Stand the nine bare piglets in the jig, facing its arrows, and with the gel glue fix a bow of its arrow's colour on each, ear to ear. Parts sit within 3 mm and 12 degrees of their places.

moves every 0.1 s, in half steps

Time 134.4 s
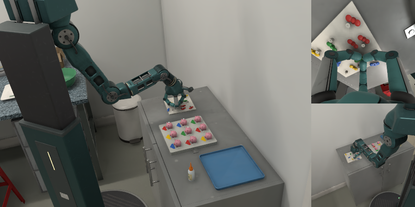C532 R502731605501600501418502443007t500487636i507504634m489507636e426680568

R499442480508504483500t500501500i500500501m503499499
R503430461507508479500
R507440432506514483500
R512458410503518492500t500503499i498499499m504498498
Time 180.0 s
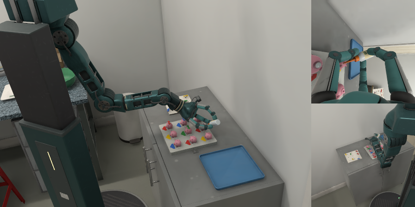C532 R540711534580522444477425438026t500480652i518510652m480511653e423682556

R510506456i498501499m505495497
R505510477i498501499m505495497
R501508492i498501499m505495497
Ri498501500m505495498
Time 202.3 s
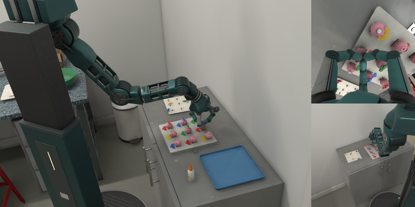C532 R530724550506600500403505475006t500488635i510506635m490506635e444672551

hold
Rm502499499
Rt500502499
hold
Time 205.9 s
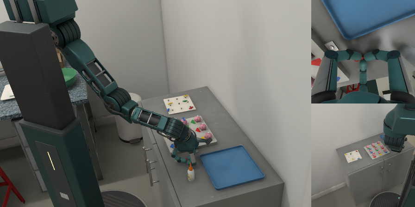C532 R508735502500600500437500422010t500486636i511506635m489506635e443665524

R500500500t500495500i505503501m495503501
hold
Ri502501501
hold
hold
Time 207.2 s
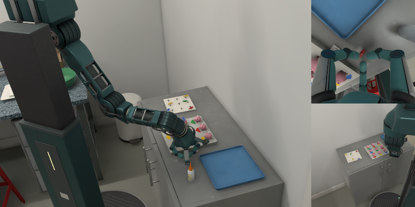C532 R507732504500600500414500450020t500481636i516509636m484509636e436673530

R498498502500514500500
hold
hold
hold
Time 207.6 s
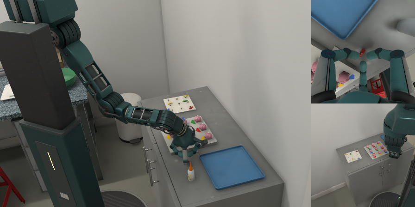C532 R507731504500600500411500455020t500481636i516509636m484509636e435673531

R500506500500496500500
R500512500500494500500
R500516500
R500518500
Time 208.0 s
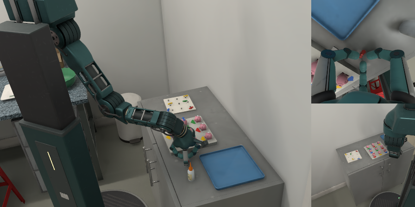C532 R506734504500600500412500453020t500481636i516509636m484509636e435673531

R500516500
R500512500
R500508500
Rt500500501i501501501
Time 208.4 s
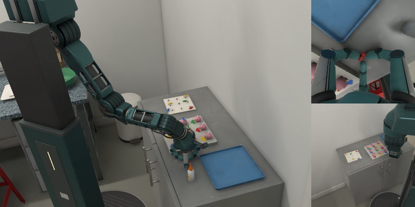C532 R507736504500600500412500453020t500481636i516509636m484509636e435673531

hold
Rt500503501i499499501m501499501
Rt500505501i497498501m503498501
Ri496498501m504498501
Rt500504500i496498500m504498500
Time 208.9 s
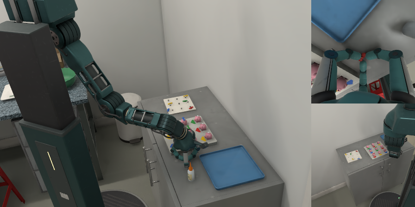C532 R507736504501600500412501453014t500486636i513508636m486508636e436673531

Rt500501500i496498500m504498500
Rt500501499i498499499m502499499
Ri498499498m502499498
hold
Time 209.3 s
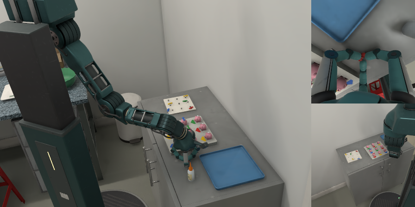C532 R507736504501600500412501453012t500486636i512507636m488507636e436673531

hold
hold
R498496502
R498484502
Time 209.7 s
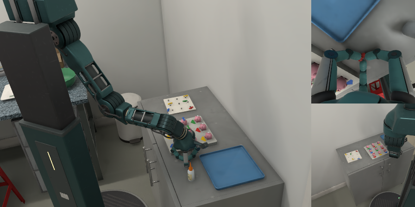C532 R506736504500600500412500453012t500486636i512507636m488507636e435673531

R500466502500502500500
R503450504500504500500t500502499
R509432519500510502500
R520420540500514502500
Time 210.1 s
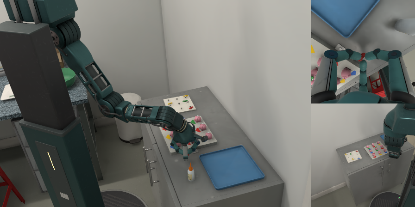C532 R507725506500600500410500456012t500486636i512507636m488507636e435673532

R533434568500516500500
R542458589500516500500
R546480601500516500500
R550492604500516500500
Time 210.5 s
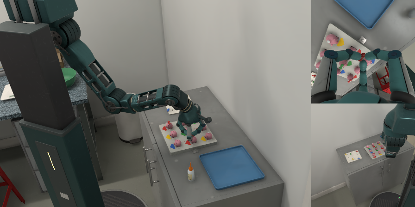C532 R515715523500600500406500467012t500486636i512507636m488507636e439673540

R551500606500516500500
R548502604500516500500
R545506593500516500500
R539512579500514500500
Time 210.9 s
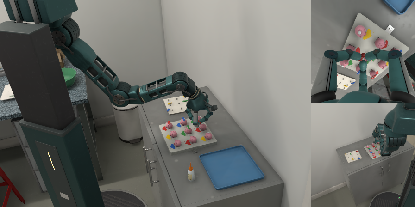C532 R526716544499600500402499479012t500486636i512507636m488507636e445671549

R526516555500510498500
R512516531
R504510512
hold
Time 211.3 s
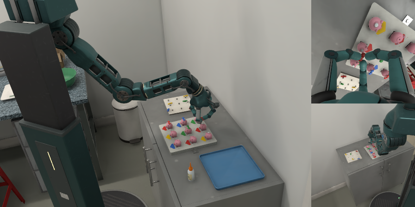C532 R529719552500600500401500483012t500486636i512507636m488507636e447670553

hold
R501508496500494498500
R503516492497488496500
R503520492495490497500
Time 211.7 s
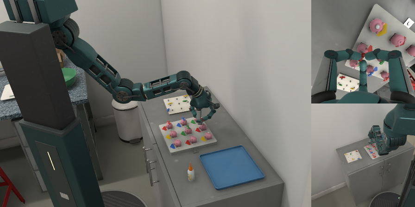C532 R530720552501600499402501479012t500486636i512507636m488507636e446670552

R501520494497494496500i499498500m501498500
R500516498500496498500i499498500m501498500
R500512500i499498499m501498499
R500508500i499498499m500498499
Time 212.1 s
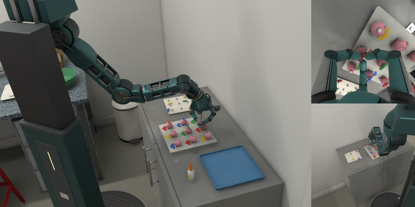C532 R530724551503600498403502476011t500486636i512507636m488507636e446671552

R500506500i500498499m500498499
Ri500498499m500498499
Ri500498499m500498500
Ri500498499m500498500
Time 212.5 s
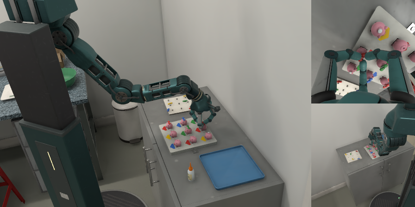C532 R530724551503600498403502476011t500486636i512507636m488507635e446671552

Ri500498499m500498500
Ri500498500m500498500
R500500500i500498500m500498500
R500498500i500498500m500498500
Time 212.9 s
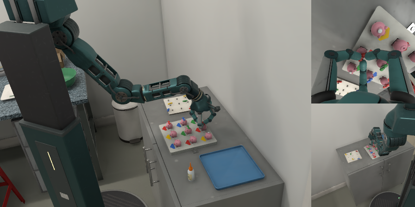C532 R530724551503600498403502476011t500486636i512507636m488507636e446671552

R502498500i500498499m500498499
R502500500i499498499m500498499
R502502500i499498499m500498499
R500504500i500498499m500498499
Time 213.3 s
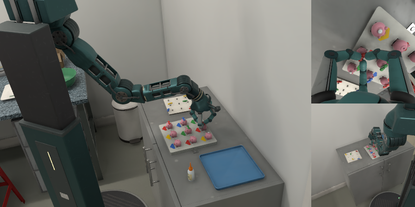C532 R530724551503600498403502476011t500486636i512507636m488507635e446671552

Ri500498499m500498500
Ri500498499m500498500
Ri500498499m500498500
Ri500498500m500498500
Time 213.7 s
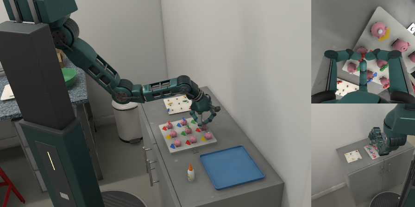C532 R530724551503600498403502476011t500486636i512507635m488507635e446671552

Ri500498500m500498500
R500500502i500498500m500498500
R498498502i499498499m500498500
Ri499498499m500499500
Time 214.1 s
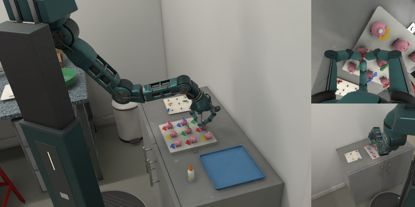C532 R530724551503600498403502476011t500486636i512507636m488507636e446671552

Ri499498499m500498499
R500502502i499498499m500498499
R500504502i499498499m500498499
Ri499498499m500498499
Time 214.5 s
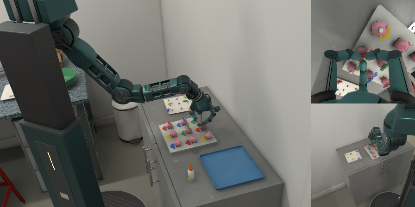C532 R530725551503600498403502476011t500486636i512507636m488507636e446671552

Ri499498499m500498499
Ri499498499m500498499
Ri499498499m500498499
Ri500499500m500499500
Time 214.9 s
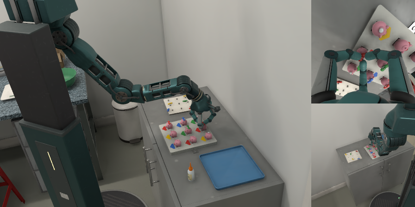C532 R530725551503600498403502476012t500486636i512507636m488507636e446671552

Rt500501500
Rt500499500i501500500m499500500
Rt500498500i501501500m499501500
Rt500498500i502501500m498501500
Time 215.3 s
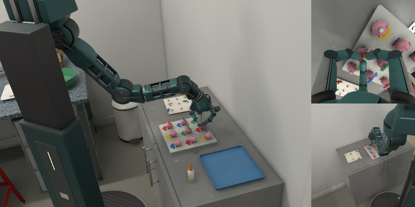C532 R530725551503600498403502476013t500485636i513507636m487508636e446671552

Rt500497500i503502500m497502500
Rt500497500
hold
hold
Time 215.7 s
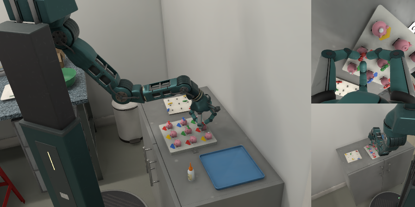C532 R530725551503600498403502476020t500482636i516509636m484509636e446671552

hold
R500488500500498500500
R499474504500496500500i501500500
R494464529500490500500
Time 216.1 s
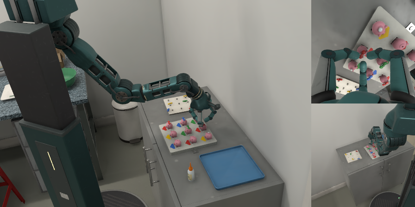C532 R530721552503600498404502474021t500481636i516509636m484509636e446671552

R484462561500484502500
R478472590500478502500
R474486606500474502500
R473496613500474502500
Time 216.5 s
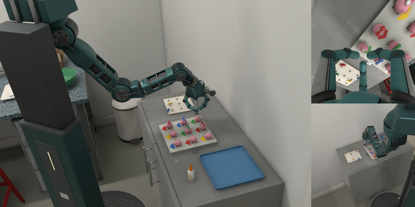C532 R525716572502600498409501458021t500481636i516509636m484509636e444672558

R471498613502474502500
R471500615502474502500
R473500615502474502500
R473500615500474502500
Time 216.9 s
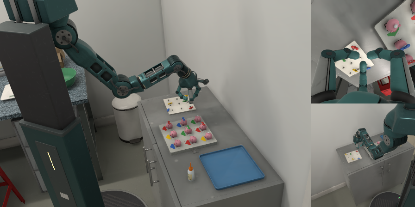C532 R519716596501600499419501441021t500481636i516509636m484509636e442672567

R473502611500474502500
R475506602502476502500
R480510588502480502500
R486514558502486502500
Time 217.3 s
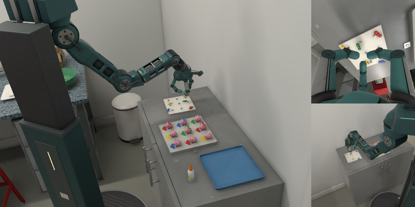C532 R514718616500600499430500429021t500481636i516509636m484509636e443670576

R492516529502492500500
R497510510502496500500
hold
hold
hold
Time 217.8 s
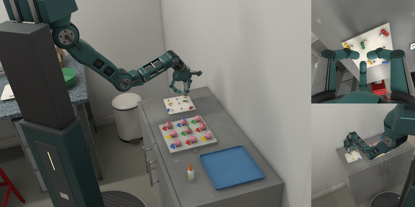C532 R514720619500600500432500427021t500481636i516509636m484509636e443669577

R502508500500506500500
R504518501500510500500
R506532501500518500500
R506542501500522500500
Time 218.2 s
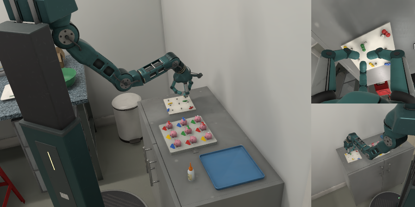C532 R515723619500600500426500432021t500481636i516509636m484509636e443669577

R504542501500516500500
R502536502
R500528500
R500522498
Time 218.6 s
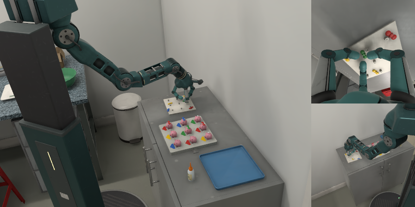C532 R515731619500600500422500438021t500481636i516509636m484509636e443669578

R500518498
R500514500
hold
Rm500500501
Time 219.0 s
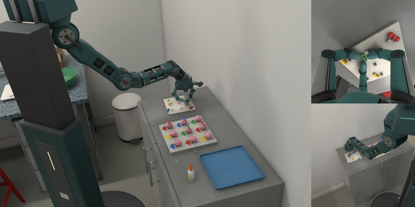C532 R515734619500600500422500438020t500482636i516509636m484509636e443669578

Rt500502501i498499501m501499501
Rt500504501i497498501m503498501
Rt500504501i496498501m504498501
Rt500504500i496498500m504498500
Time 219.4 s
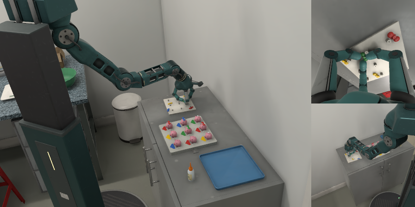C532 R515734619500600500422500438013t500486636i513508636m487507636e443669578

Rt500504500i496498500m504498500
Rt500500499i499499499m501500499
Rt500500499i497498498m503499498
hold
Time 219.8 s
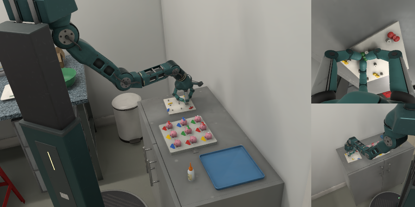C532 R515734619500600500422500438012t500486636i513508636m488507636e443669578

hold
hold
R498496500
R498486500498498498500
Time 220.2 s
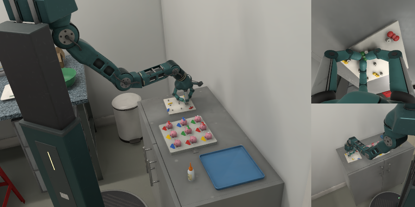C532 R515733619500600500422500437012t500486636i513508637m489507636e443669578

R500478500490484489500
R498476500483468478500
R496474503471450468500
R494472501462440461500
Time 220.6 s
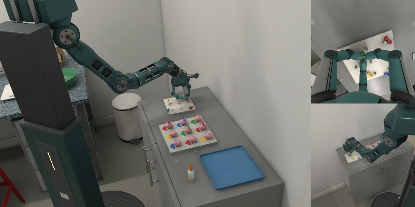C532 R515728619520597487442501418012t500486636i513508637m489507636e438672578

R496468499456434458500
R497470494454434458500
R499470490450436460500
R500472486448438461500
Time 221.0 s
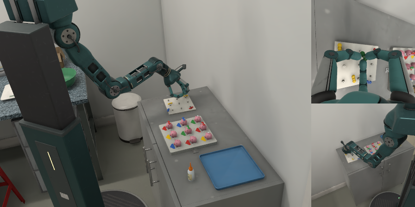C532 R516721617557578475484481403012t500486636i513508637m489506636e428677576

R502474482445438463500
R501476478441438466500
R504478473439440468500
R506484467437442470500
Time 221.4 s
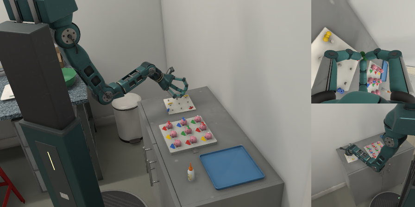C532 R517715612584550479515442420011t500486636i513508637m489506636e419681571

R509488462436444474500
R509490460432444477500
R511492460431444479500
R510496458429444481500
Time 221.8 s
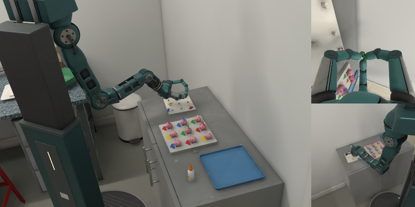C532 R519713604596529498527409467011t500486636i513508637m489506636e413684565

R510500456429446485500
R512500456428446490500
R512498456427446494500
R514498454427446496500
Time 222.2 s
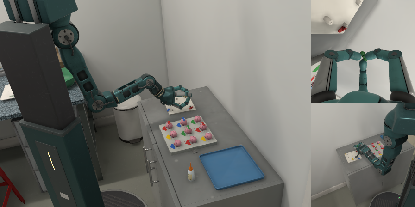C532 R522712595593528523521406528011t500486636i513508637m489506636e411684561

R514500454429446499500
R514498456428446502500
R512498458428446506500
R514496458428446508500
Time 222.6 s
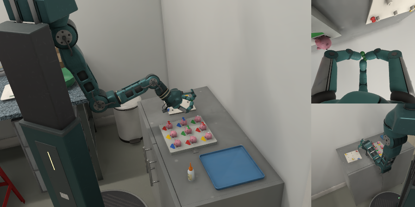C532 R524713586580546539501434575011t500486636i513508637m489506636e414684560

R514498458429446514500
R515500460430446518500
R513502462430444522500
R513504464431444527500
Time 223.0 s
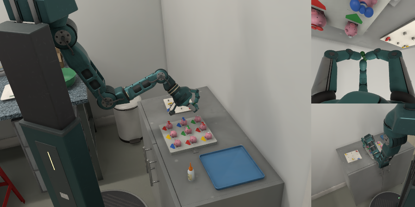C532 R527713577555575536471477593011t500486636i513508637m489506636e425681560

R514508466436446533500
R514510470439446539500
R511516478443448544500
R510518486450452547500
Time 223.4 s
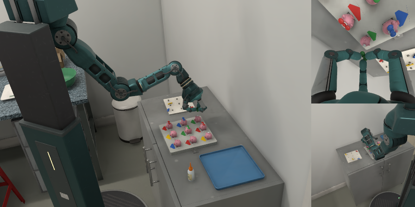C532 R528717571519597513439502580011t500486636i513508637m489506636e441673564

R505514493465466541500
R502508498480478529500
R500506500490490515500
hold
